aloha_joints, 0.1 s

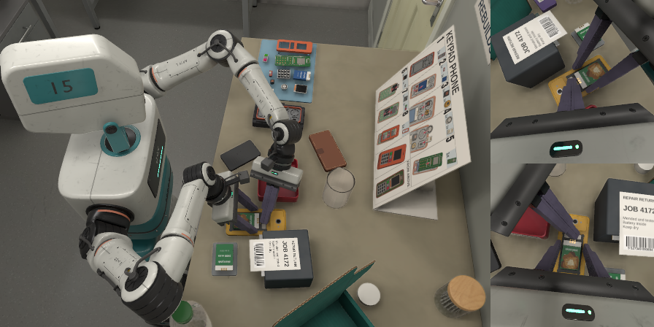R joints 138 35 -114 133 -85 71 94, 398 -119 26, 46 -1 -89, -1 -100 0, 57. L joints 118 9 -116 79 -25 57 -65, 435 -116 25, -20 -55 -81, -93 37 -2, 0. Torso joints 391. Base. Camera 418 -576 1053, -4 53 -85, 100 2 -3
[2.060, 0.154, -2.017, 1.372, -0.444, 1.001, -1.140, 0.00, 2.404, 0.605, -1.984, 2.313, -1.487, 1.232, 1.641, 0.44, 0.391, 0.000, 0.000, 0.000]

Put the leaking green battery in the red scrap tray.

[2.032, 0.126, -2.039, 1.357, -0.460, 0.997, -1.141, 0.04, 2.403, 0.610, -1.987, 2.307, -1.489, 1.232, 1.630, 0.13, 0.390, 0.000, 0.000, 0.000]
